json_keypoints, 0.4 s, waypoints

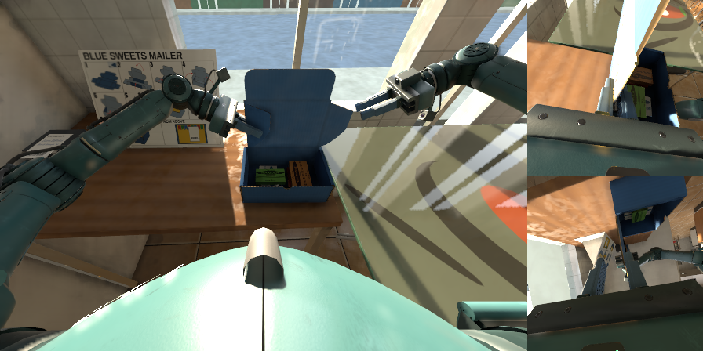R 533 -258 186, 2 86 -50, -100 2 -1, 30. L 517 17 133, -1 -87 -50, -100 1 0, 7. Base. Head 0 49. Camera 107 0 416, 66 0 -75, 0 -100 0
{"right": {"points": [530.3, -362.1, 246.5, 557.7, -258.7, 186.5, 507.5, -258.0, 186.0]}, "left": {"points": [517.9, 120.6, 193.2, 503.1, 16.7, 133.4, 530.5, 16.4, 133.5]}, "base": [0.0, 0.0, 0.000], "head": [-0.001, 0.851]}

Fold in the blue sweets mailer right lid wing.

{"right": {"points": [540.8, -321.6, 197.4, 567.7, -218.6, 136.5, 517.5, -218.1, 136.0]}, "left": {"points": [518.5, 119.9, 188.6, 507.4, 16.7, 127.6, 527.7, 16.6, 127.4]}}
